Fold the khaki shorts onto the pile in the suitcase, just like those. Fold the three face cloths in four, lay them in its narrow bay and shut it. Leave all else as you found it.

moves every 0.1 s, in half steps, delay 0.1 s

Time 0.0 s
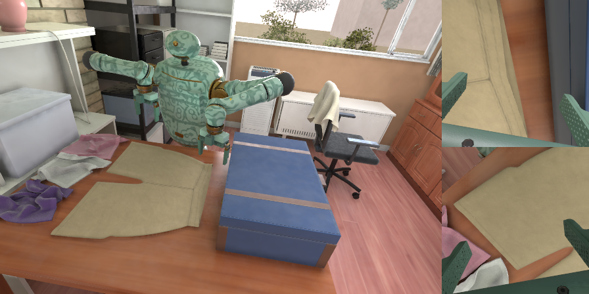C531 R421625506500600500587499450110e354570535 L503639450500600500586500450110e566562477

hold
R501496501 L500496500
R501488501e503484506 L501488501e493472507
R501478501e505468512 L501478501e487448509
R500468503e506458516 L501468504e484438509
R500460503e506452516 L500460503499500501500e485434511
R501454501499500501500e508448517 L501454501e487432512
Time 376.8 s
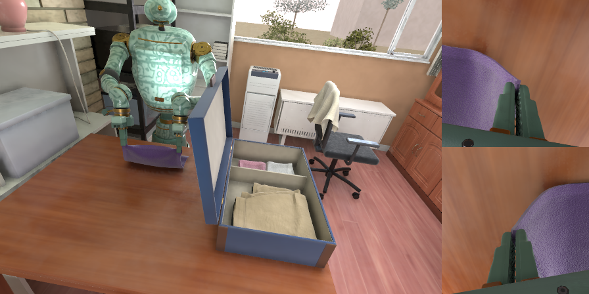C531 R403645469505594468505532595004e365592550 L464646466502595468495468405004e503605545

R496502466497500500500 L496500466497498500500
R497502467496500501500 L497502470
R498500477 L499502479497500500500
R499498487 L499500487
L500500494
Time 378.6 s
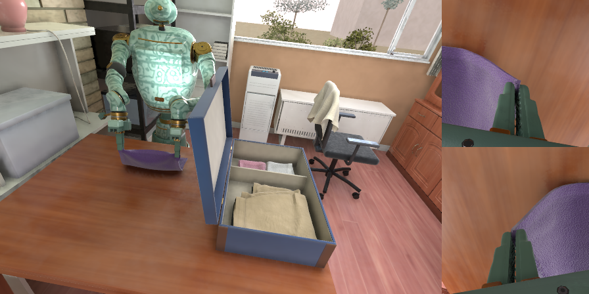C531 R402647464505594466505534594004e370587549 L463647461502594466495466406004e499604543

R495510551 L497508547501502501500
R498514554500500500500 L500510550
R501518554499500501500 L500514552497500500500
R502520552496500501500 L501518551496500501500
R504524551496500501500 L502522550494500500500
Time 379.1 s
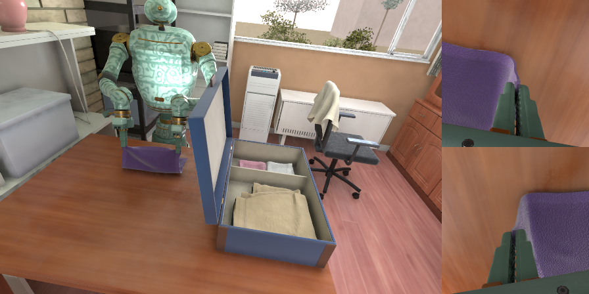C531 R401650477504593464505536593004e355602555 L462650474501593464495464407004e507610550

R504526548494500500500 L505524547494500500500
R505530547493498501500 L504528545493500501500
R504532545493498501500 L505532544493500501500
R506534541493500501500 L504532540493500501500
R506536538494500500500 L504532537493500501500
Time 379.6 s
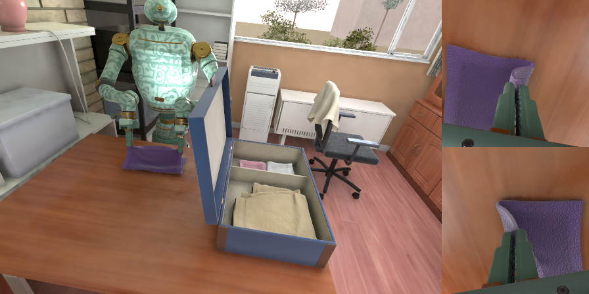C531 R402658489504591458505542591004e348612562 L464658485501591458495458409004e514615560

R503536535493500501500 L503534535493500501500
R503534533493500501500 L504534534493500501500
R503534530493500501500 L503534530493500501500
R503536527494498500500 L503534527493500501500
R502532523494498500500 L502532523494498500500
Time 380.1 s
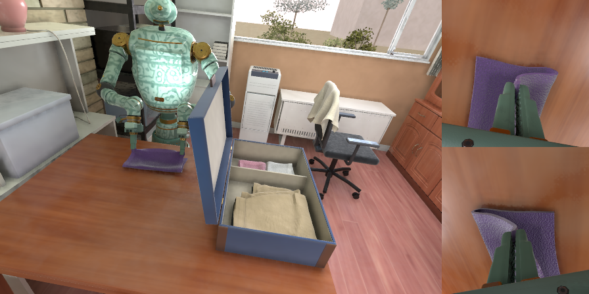C531 R403668497504588453504547588004e345619569 L464667493501588452495453412004e519619569

R501530518494500500500 L502528520494498500500
R501528516 L501526516
R501524513497500500500 L502522511
R501514507 L500514506
R500510503499500501500 L498510504497500500500
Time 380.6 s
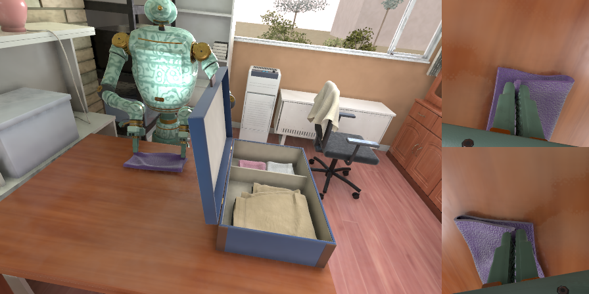C531 R403675501504587451504549587004e344622573 L465674497501587450496451413004e519621572

L500504503
hold
hold
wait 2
R500498503499500499509 L501498501500500500508
R500498503499500499510 L501498501500500500510
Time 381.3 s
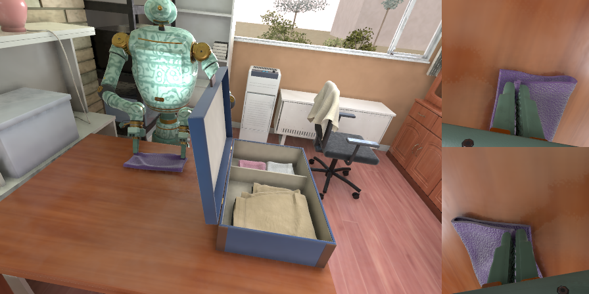C531 R403675501504587450504550587005e344622573 L465674497501586450496450414006e519621573

R500496503500500500505 L501496501500500500505
R500492503500500500505 L503492503500500500505
R501488504 L504488507
R501486504500500500505 L502484511500500500505
R501482501500498503500 L502480511500502500500
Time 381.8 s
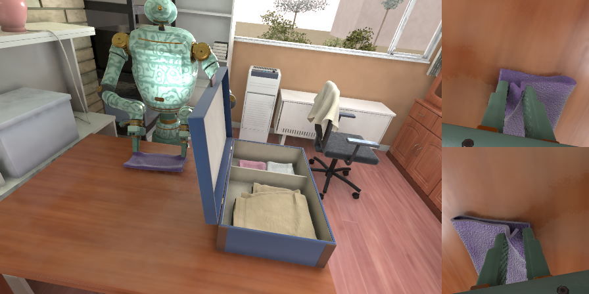C531 R404673502504587450505550587024e344622573 L466672498501586450496450414024e521620573

R501478499500496503504 L501476510500504500504
R503474494501494504500 L501474510501508499500
R503472489501490507500 L498474510502512496503
R505470482501486513500 L498474504502518493500
R505468473501482516503 L497476500503524492503
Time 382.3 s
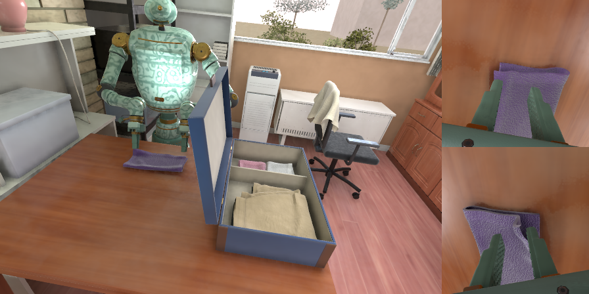C531 R404666499502587451495549587028e345619570 L466666500499587450486451414031e524617573

R505466468504478519500 L497476500503528492500
R507464463502474520500 L497478497502530490503
R504464463502474520500 L499480496502532490500
R501464466502476520500 L497482494505532490500
R496464466502476520500 L499486493505532490500
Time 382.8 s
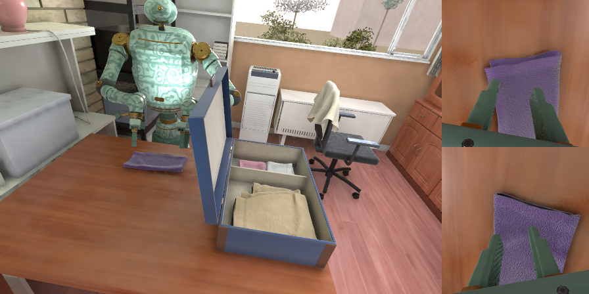C531 R406658491498588453470545584031e349613562 L465661500494588453462455419037e527613570

R490466468502476520503 L497492491502532490503
R483466470502478517500 L496496490502532490500
R477466472502478517500 L498500489503532489500
R471466472502478517500 L498504489505532490500
R470468473502480517500 L498506489503532492500
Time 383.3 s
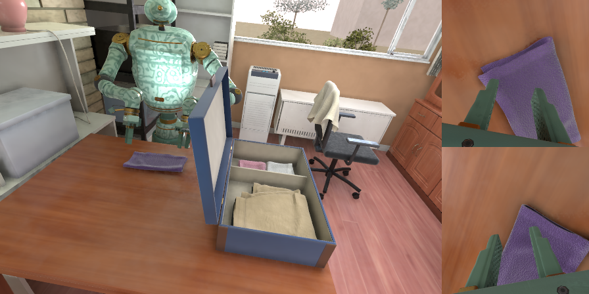C531 R401649482493588454444535575034e350602555 L464660496489591460433463435040e527608565

R470466473501480516500 L498506489502532490500
R470466473501480516500 L498504489502532490503
R470466473502480517500 L499506490502532490500
R470466473502480517500 L499506487502532490500
R473466474501480516500 L498506489503532489500
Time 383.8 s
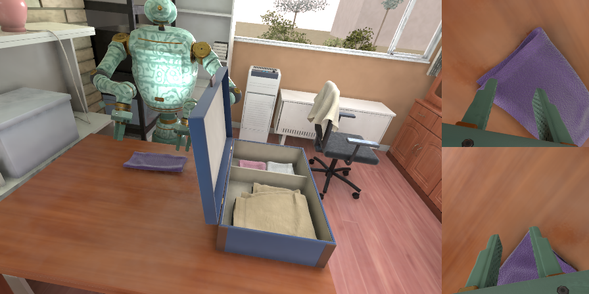C531 R394641475488588453428525565034e349596552 L464661494487593465416471455043e526607562

R470466473501480516500 L498506489503532489500
R470466473502478517500 L498506489502532490500
R470466473501478518500 L500506489502532490504
R471466475501480518500 L499506490505532490500
R471468475501480516500 L498504489505530490500
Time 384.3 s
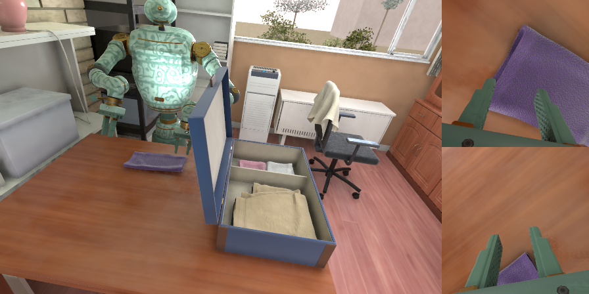C531 R385632467483586452413510548034e348588549 L463664490486595474403482484047e522605557

R474468475502482514500 L500504489502528490500
R477472478502484514500 L500504492500526492500
R484478485501488510500 L500504494500520494500
R489486491500492506500 L500502497502512496500
hold
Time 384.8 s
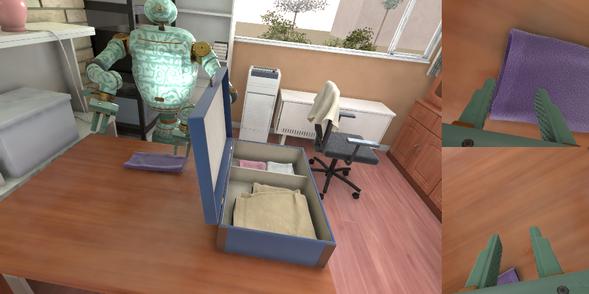C531 R380626462481585451407500536034e348583547 L463665488488597478401488504047e520605554

L499498499
hold
hold
L501504501
L501510501
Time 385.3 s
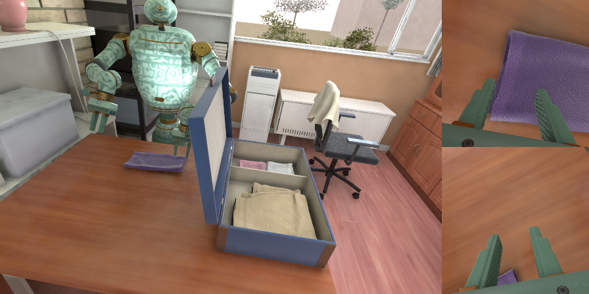C531 R380625462481585451407500536034e348583547 L463665488488597478401488504047e519605554

L500518503
L500524503
L500530503500502500500
L501534501
L501530501
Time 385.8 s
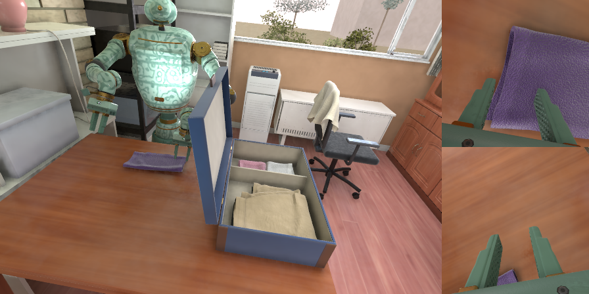C531 R380625462481585451407500536034e348583547 L463671488488597479401488505047e518607555

L500522500
L499514501
L499508501
L501504501
hold
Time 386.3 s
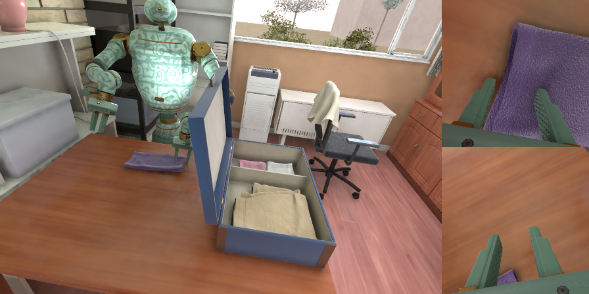C531 R380625462481585451407500536034e348583547 L463676488488597479401488505047e516609555

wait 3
L499502501
hold
L499504501
hold
hold
L500502500500500500500
hold
L499504501
hold
hold
L499502501500500503495
L494502503
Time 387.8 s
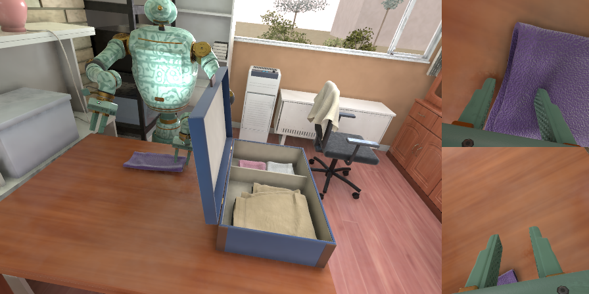C531 R380625462481585451407500536034e348583547 L463676488488597478401489505042e516609555

L491502503500500503495
L489502502500500506500
L490502501500500506494
L490504501500500506500
L492502500500500506495
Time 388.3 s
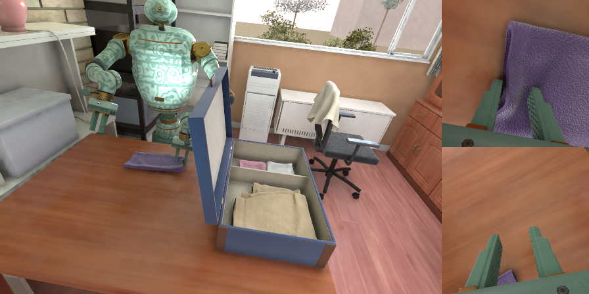C531 R380625462481585451407500536034e348583547 L462676488485596478401486505032e516609556

L489502500501500507500
L490502498500500506494
L489502500500502506500
L492500500500502506495
L493502501
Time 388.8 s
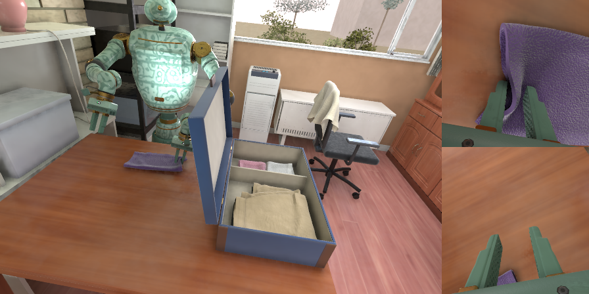C531 R380625462481585451407500536034e348583547 L460676488481596479402481506016e516610556

L496500501500500503494
L493502501500500506500
L494502500500500506496
L496502501501500504500
L499502501501498504500
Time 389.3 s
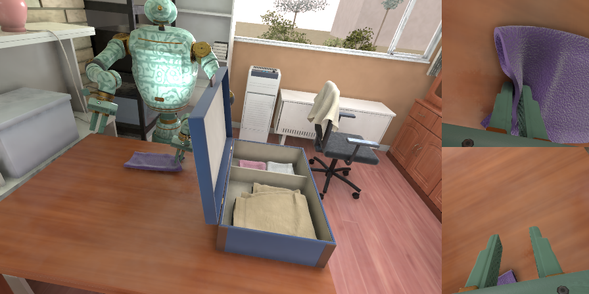C531 R380625462481585451407500536034e348583547 L458676488476595479403477506009e516610556

L499502501
L500504503500500503500
hold
L500502500
hold
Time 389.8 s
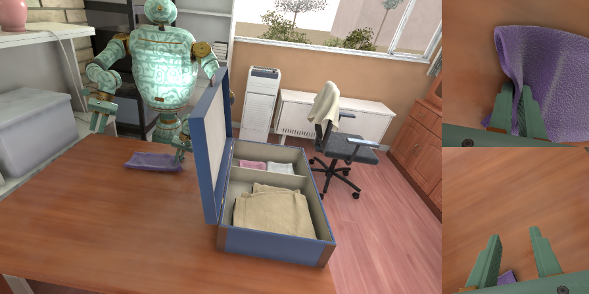C531 R380625462481585451407500536034e348583547 L458676488474594479403475505009e517610557

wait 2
L501498501500500497500
L501494501
L499486501499500493500
L497476500499500490500
L493468501499500490500
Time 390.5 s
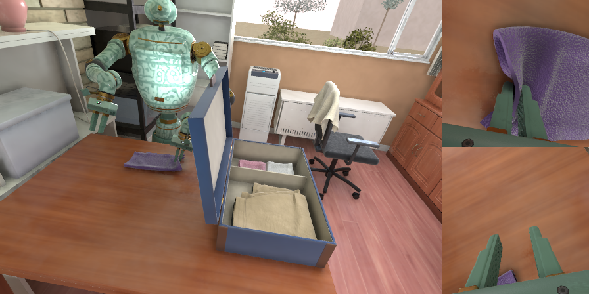C531 R380625462481585451407500536034e348583547 L458674488478595479403478505008e517610556

L489464502498498489500
L486460502499498487500
L480456502498500486500
L474458502498500486500
L470458503498500486500
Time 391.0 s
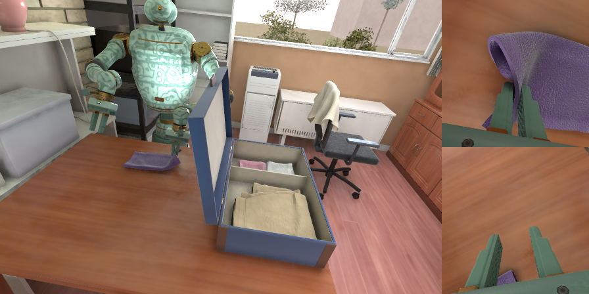C531 R380625462481585451407500536034e348583547 L454663488490597476401491505008e514606551

L467458503498500486500
L465460503498500483500
L460464504496500481500
L459468506495500483500
L460472504496500484500
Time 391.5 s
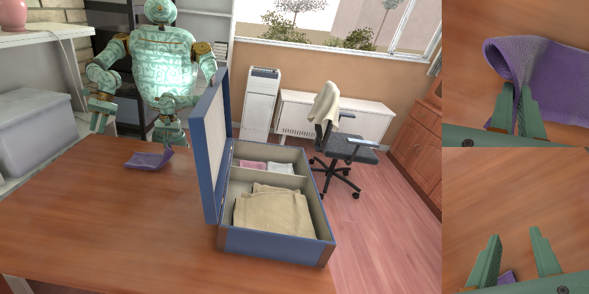C531 R380626462481585451407500536034e348583547 L444653489504596473400506505008e504603543

L465474503498500486500
L474482502498500489500
L483488502499500493500
L491494503
hold
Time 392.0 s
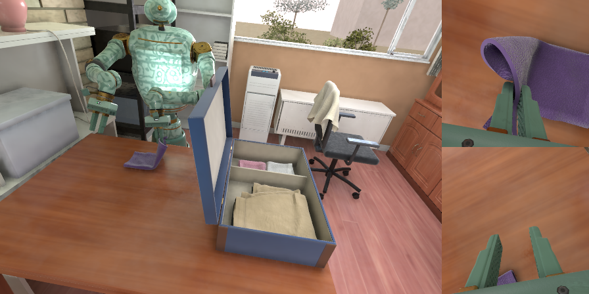C531 R380625462481585451407500536034e348583547 L438649489513595472401514505008e496600539

hold
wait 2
L496500501499500499500
L489504502499500496500
L476508501499500493500
L465510503497500491500
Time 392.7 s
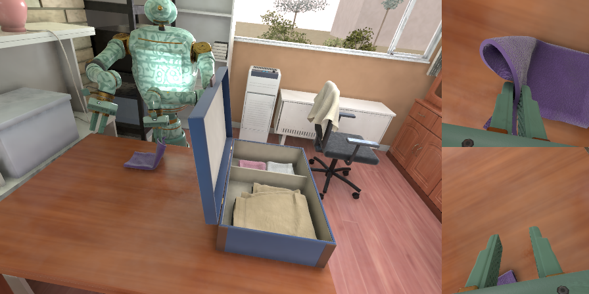C531 R380625462481585451407500536034e348583547 L435650489515595471402517504008e492601539

L459514503498500489500
L455518504498500489500
L453522503498502489500
L456524503496502490500
L459526503497500491500
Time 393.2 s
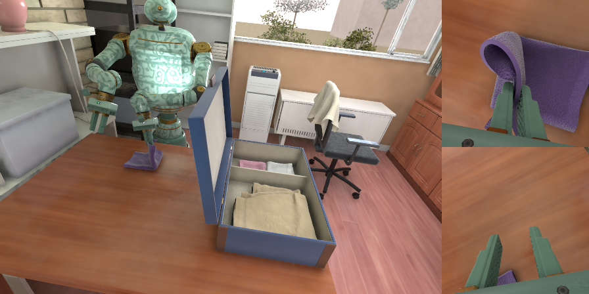C531 R380625462481585451407500536034e348583547 L424655490524592469404527505008e477602538

L462530503496500493500
L463532501497502494500
L466532502497502494500
L469530502
L473530503497500497500
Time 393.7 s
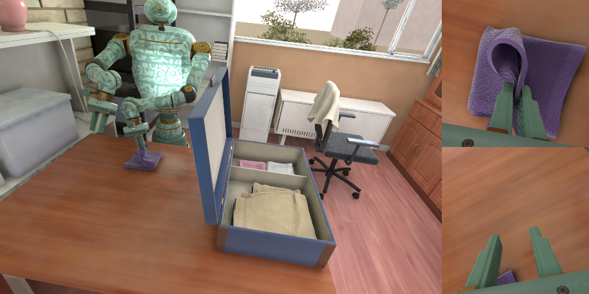C531 R380625462481585451407500536034e348583547 L414663490529590468405532505008e463603541

L476528501
L476526501500500497500
L479524501
L483520502
L490514501
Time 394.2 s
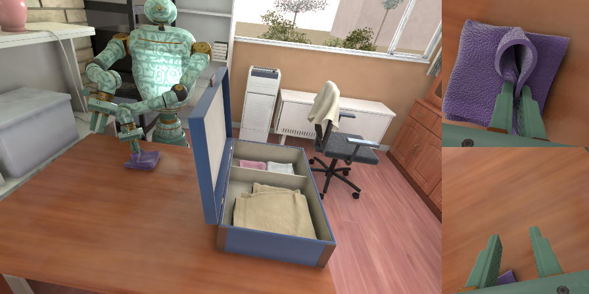C531 R380625462481585451407500536034e348583547 L408670490531589468406534504008e452603544

L493508501499500499500
L496504501
hold
hold
hold
L500500500500502500497
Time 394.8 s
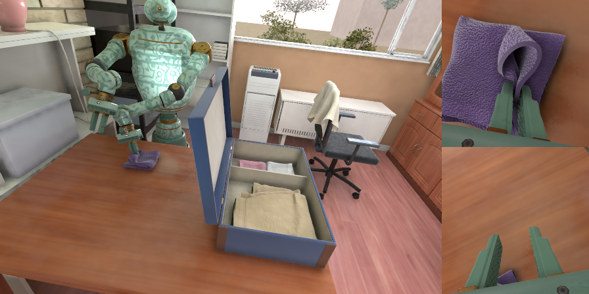C531 R380625462481585451407500536034e348583547 L407671490532589468406535504008e449603545

hold
hold
hold
L499498501499498501507
hold
L497494503500500500512
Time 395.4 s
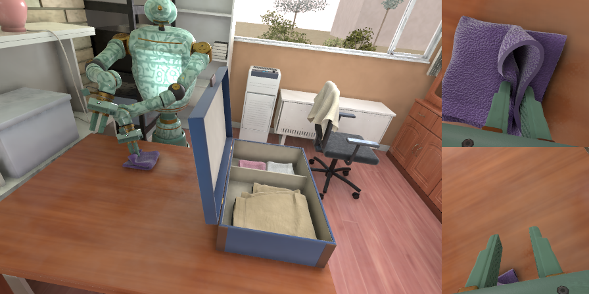C531 R380626462481585451407500536034e348583547 L407671490532589467406535504014e450603545

L496490504
L496484504500500500505
L498480504
L501478504501500504504
L505476506503500506500
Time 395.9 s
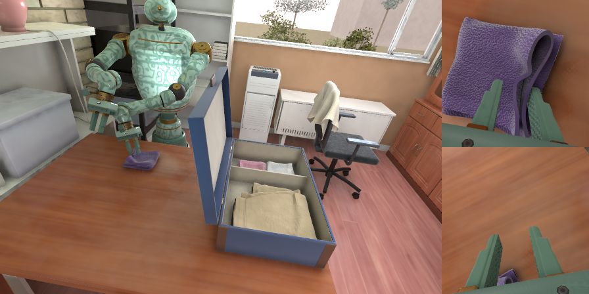C531 R380625462481585451407500536034e348583547 L406667491531589467406534504035e452602544

L511476506504500510504
L518476505506500516500
L528478504508500520503
L535482503509500524500
L540486501510500529503
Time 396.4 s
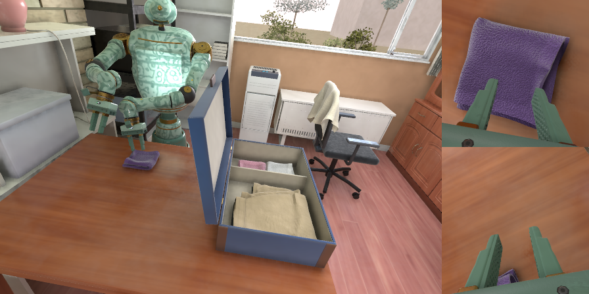C531 R380626462481585451407500536034e348583547 L411662492519594471402521506042e464604541

L543488499512500530500
L544490497512500530500
L547494495512500530500
L547496492512500530504
L543498490509500527500
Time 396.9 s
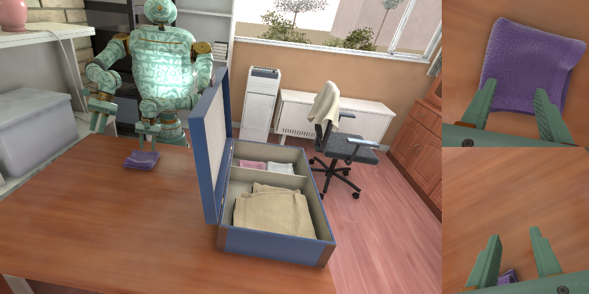C531 R380625462481585451407500536034e348583547 L424660491489598482401490506049e491607542

L531498493506500521500
L521500497505500514500
L513500499503500509500
hold
hold
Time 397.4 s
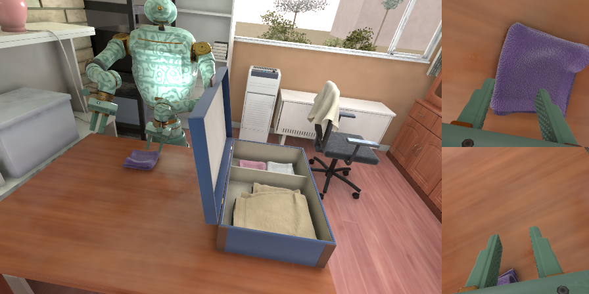C531 R380625462481585451407500536034e348583547 L429660490477596486403477506049e499608545

hold
L500498500
hold
L500506500
L499514499
L499526499
L499536499499502499500
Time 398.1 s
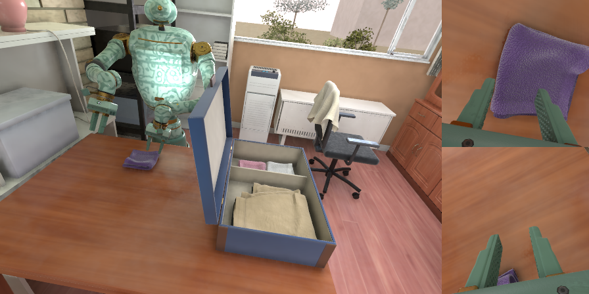C531 R380625462481585451407500536034e348583547 L429663489477596486403477506049e497609545

L499542499
L499542499
L499536499
L497530500
L499518501
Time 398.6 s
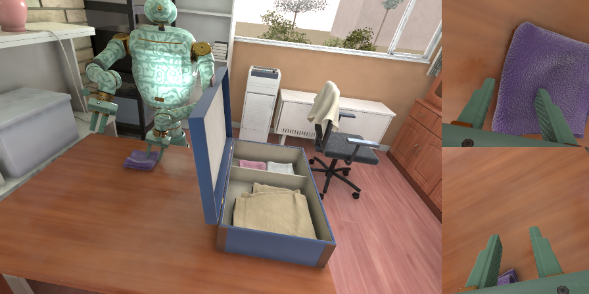C531 R380625462481585451407500536034e348583547 L428674489477596486403478507049e494612547

L499510501
hold
hold
hold
hold
L501502501
L501504501
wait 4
L499504501
hold
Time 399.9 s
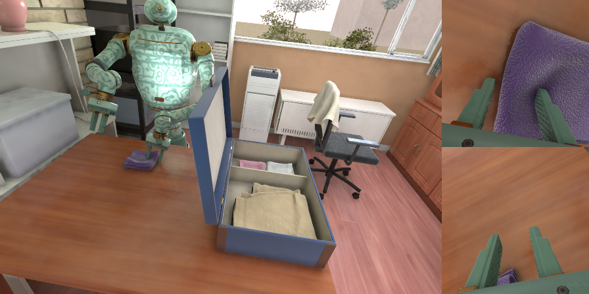C531 R380625462481585451407500536034e348583547 L428675489477596485403478507049e494612547

hold
L499504501501500501496
L496502501
L493502501501500504495
L490502501501500507500
L493502501500500508496
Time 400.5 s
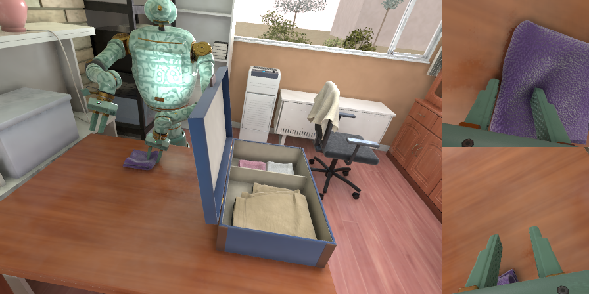C531 R380625462481585451407500536034e348583547 L427675489475596486403475506040e493613547

L493502501500500508500
L493502501500500508494
L491502503500502511500
L493500501501500513495
L493502501502500514500
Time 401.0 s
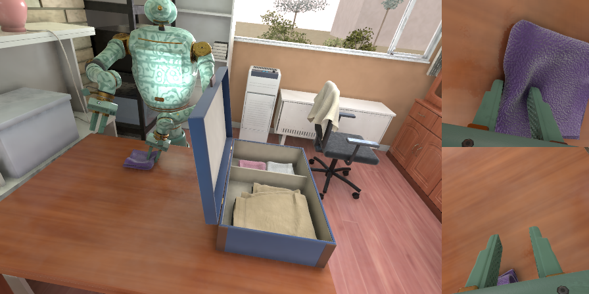C531 R380625462481585451407500536034e348583547 L425675489466593486406467507025e495614549

L494502500501500513495
L494502500500500511500
L494500500500500508494
L493500501
L493500501500500500494
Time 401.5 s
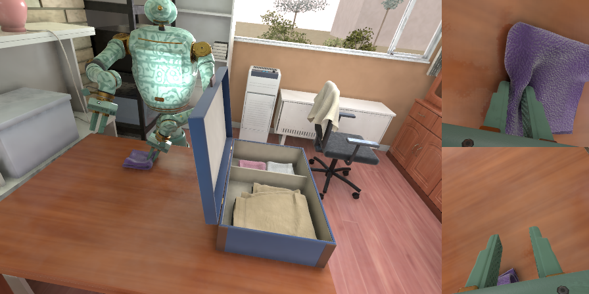C531 R380625462481585451407500536034e348583547 L424675489458590487409459506016e496615550

L491500503500500500500
L494502503500500500494
L496502501500500500494
L497504503500500500495
L498504504500500500495
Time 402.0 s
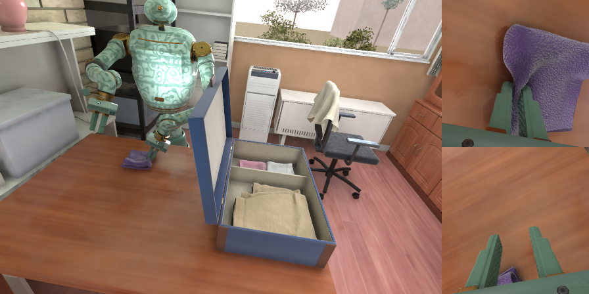C531 R380625462481585451407500536034e348583547 L423674489458590486409459506008e495615550

L500506503
hold
hold
L500500503501500499500
L500496503
L497486503502500496500
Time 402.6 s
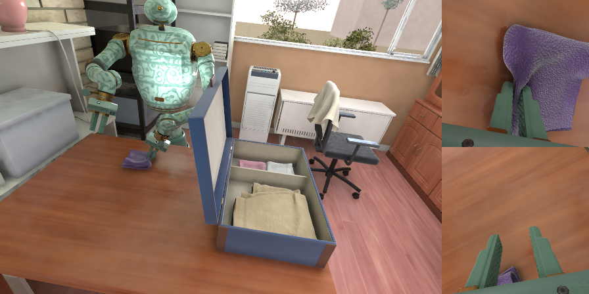C531 R380626462481585451407500536034e348583547 L423674489459590486409459506008e495615550

L496474501502500493500
L496464501502500493500
L496460501500500492500
L499456501500500492500
L499448501500500489500
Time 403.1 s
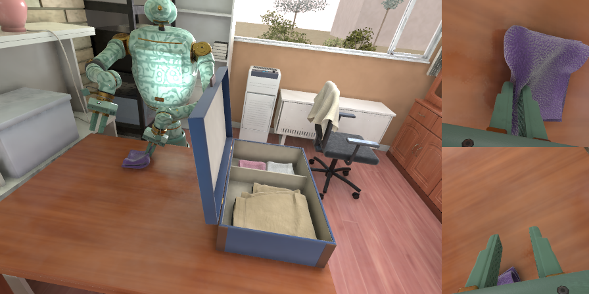C531 R380625462481585451407500536034e348583547 L422665489465593487406465506008e495611546

L501444504500500489500
L501442504500500489500
L503438503499500487500
L503436503501500486500
L503438503501500486500
